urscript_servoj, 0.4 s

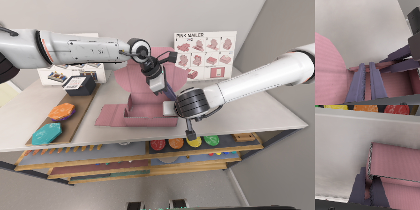R joints 110 28 -117 126 -123 74 -72, 477 -102 35, 59 -3 -81, 3 100 -1, 9. L joints 106 15 -106 84 -65 49 -32, 516 -94 92, 12 -51 -85, -99 2 -15, 10. Torso joints 311. Base. Camera 150 -4 422, 70 -3 -72, -4 -100 0
servoj([1.9208, 0.4857, -2.0381, 2.1977, -2.1386, 1.2917, -1.2588]) # right
rq_move(237) # right
servoj([1.8548, 0.2562, -1.8523, 1.4633, -1.1326, 0.8586, -0.5554]) # left
rq_move(234) # left
set_torso([0.311])
set_base([0.000, 0.000, 0.0000])

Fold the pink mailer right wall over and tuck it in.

servoj([1.9177, 0.4891, -2.0409, 2.1868, -2.1351, 1.2814, -1.2726]) # right
servoj([1.7992, 0.2409, -1.8831, 1.4476, -1.1674, 0.8076, -0.5649]) # left
set_torso([0.310])
set_base([0.000, 0.000, -0.0002])
